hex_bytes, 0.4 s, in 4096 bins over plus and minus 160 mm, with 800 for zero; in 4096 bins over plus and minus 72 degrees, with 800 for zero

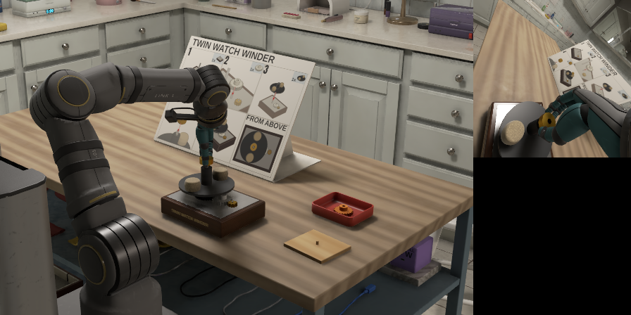R -63 603 1520, 0 100 -1, 0 1 100, 22, tips 13 22 105, 20 56 105, 5 57 105. Base. Camera 732, 0 37 93, 100 0 0

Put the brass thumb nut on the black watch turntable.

8047FF7FC804802D2DE947FA7EF7FE800800800800800800800800800
